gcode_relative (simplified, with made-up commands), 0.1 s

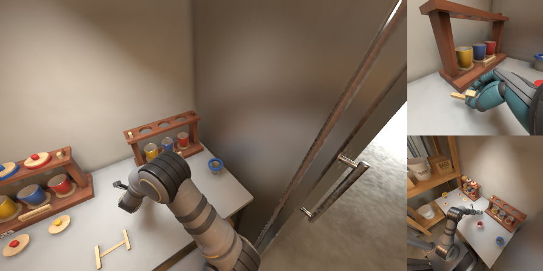R 560 124 64, 66 26 -71, 37 -93 0, 10, tips 13 27 104, 20 49 105, 5 50 105. Base. Camera 12 113 710, 66 -43 -62, -54 -84 0

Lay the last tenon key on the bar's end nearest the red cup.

G91 G1 X1.1 Y-16.9 Z15.6 A0.0 B0.5 C-1.3 S0.0
